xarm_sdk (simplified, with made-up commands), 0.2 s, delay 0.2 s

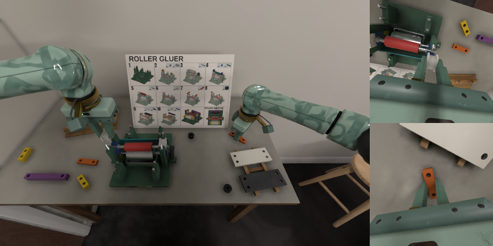R 551 -224 14, 0 1 -100, -73 68 0, 19. L 448 235 168, -1 0 -100, 0 100 0, 21. Base. Head 0 49. Camera 167 0 534, 66 0 -75, 0 -100 0
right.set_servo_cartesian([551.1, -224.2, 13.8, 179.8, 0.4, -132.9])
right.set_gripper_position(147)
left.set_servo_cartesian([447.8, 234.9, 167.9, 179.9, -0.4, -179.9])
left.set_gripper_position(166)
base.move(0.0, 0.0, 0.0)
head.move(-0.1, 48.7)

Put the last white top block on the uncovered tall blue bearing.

right.set_servo_cartesian([551.4, -224.0, 13.3, 179.9, 0.4, -132.9])
right.set_gripper_position(0)
left.set_servo_cartesian([447.4, 235.2, 151.8, 179.9, -0.2, -180.0])
left.set_gripper_position(0)
